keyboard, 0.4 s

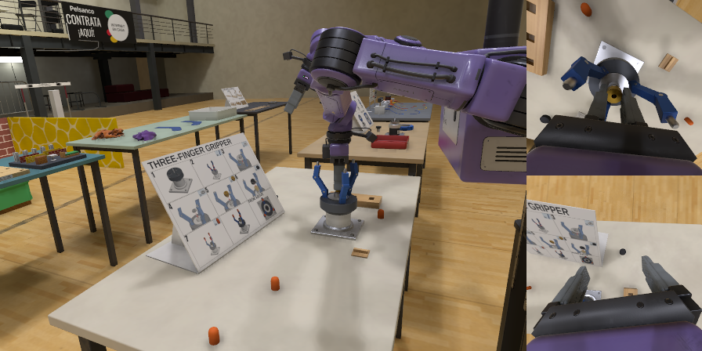R 87 118 1179, -48 87 16, 22 -5 97, 94. L 200 324 971, 0 100 0, -20 0 -98, 26. Base. Camera 1242, -2 28 96, 100 5 0

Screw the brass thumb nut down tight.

L> d1 e46 x26
